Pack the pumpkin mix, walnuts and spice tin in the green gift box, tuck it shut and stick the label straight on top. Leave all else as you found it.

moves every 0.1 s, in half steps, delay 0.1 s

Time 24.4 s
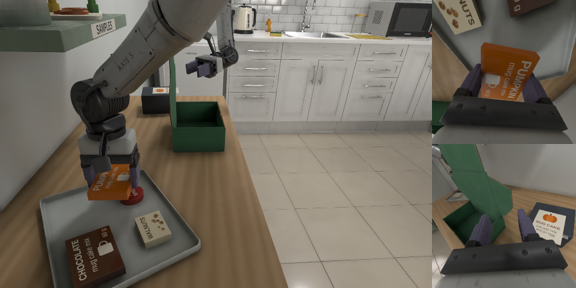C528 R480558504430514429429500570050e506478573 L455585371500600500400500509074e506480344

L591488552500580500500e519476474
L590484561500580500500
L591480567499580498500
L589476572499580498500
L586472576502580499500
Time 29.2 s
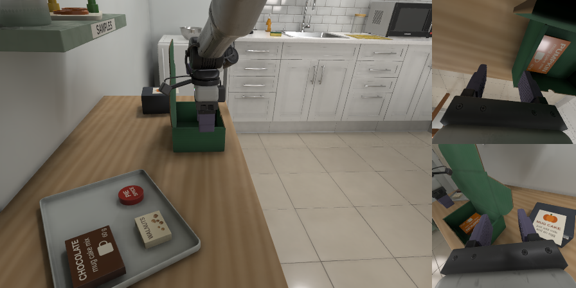C528 R480557504430514430429500570050e506478573 L496574408500600500480500598062e513479344

L479512398500436500500e517458455
L467512401498422501500e520466465
L463514407498416501500
L461514412500414500500
L460514413500412500500
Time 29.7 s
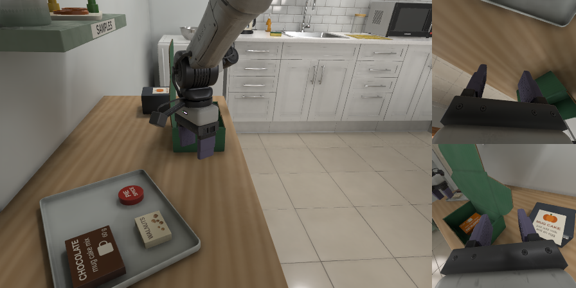C528 R480558504430514430429500570050e506478573 L489577385500600500427500568062e518471336

L457514412500412500500e512488493
L460514413500414500500e509492496
L460512413498414501500e509498500
L460512415498414501500e509504505
L462514418498418501500e504508509
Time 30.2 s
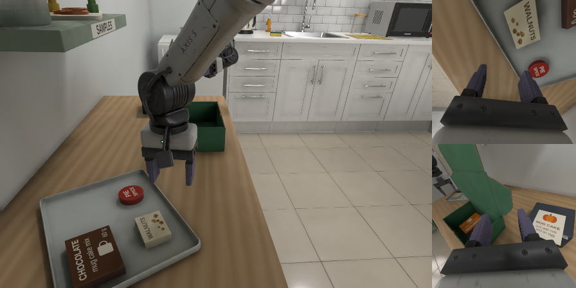C528 R480558504430514430429500570050e506478573 L479580362500600500400500495062e521469335

L468512433500432500500e500508509
L476508451500450500500
L487504475500474500500
hold
L500500500
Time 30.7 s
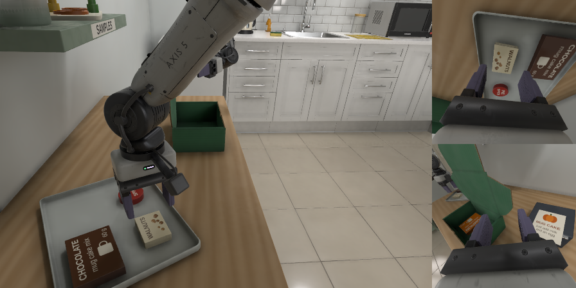C528 R480557504430514430429500570050e506478573 L473583348501600501413501450062e520471337

hold
L500502500
L500516500
L501532502
L501540502498502501500
L500540500
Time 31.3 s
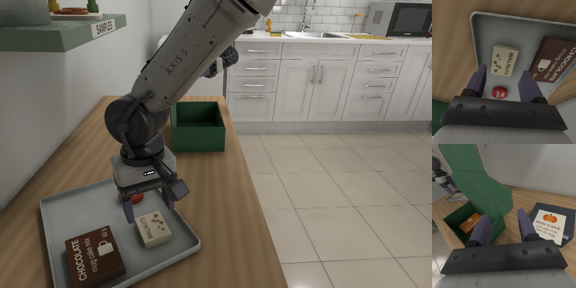C528 R480557504430514430429500570050e506478573 L473588348500600500413500451062e518475340

L500538500
L499534498
L500530500
L500524500
L500514500
